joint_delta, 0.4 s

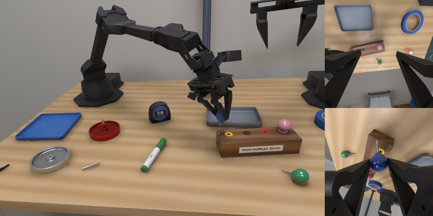R joints 54 41 54 14 64 -78, 386 52 104, 3 42 -91, -79 -55 -28, 30. L joints 50 6 75 -3 103 46, 307 191 266, 0 8 -100, 6 100 8, 66. Camera 924 20 389, -87 -20 -44, -19 98 -7

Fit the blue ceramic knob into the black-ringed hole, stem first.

R504512489544474639490
